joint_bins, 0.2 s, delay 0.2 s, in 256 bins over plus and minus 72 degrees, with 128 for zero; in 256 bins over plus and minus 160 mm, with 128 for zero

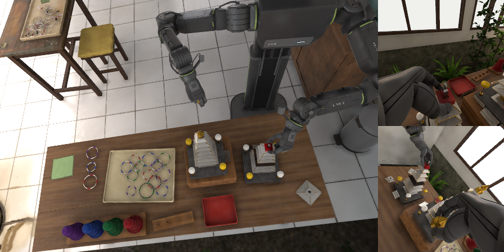R joints 127 107 -110 129 94 -71 -3, 372 -373 1173, 0 0 -100, 89 45 0, 18, tips 12 24 104, 20 54 105, 6 55 105, -9 36 47, -18 35 43. L joints 73 21 -86 99 35 -53 108, 552 -101 1086, 3 -64 -77, -100 -6 0, 14, tips 12 -20 104, 13 -58 105, 6 -36 59, -8 -34 52, -18 -33 48. Torso joints 845. Base. Camera 896 -281 2073, -41 -14 -90, -3 99 -14

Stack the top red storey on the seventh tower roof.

128 128 128 128 128 128 128 9 128 128 128 128 128 128 128 128 128 128 128 128 128 128 128 134 130 132 131 136 124 125 1 128 128 128 128 128 128 128 128 126 128 128 127 128 128 128 128 128 128 128
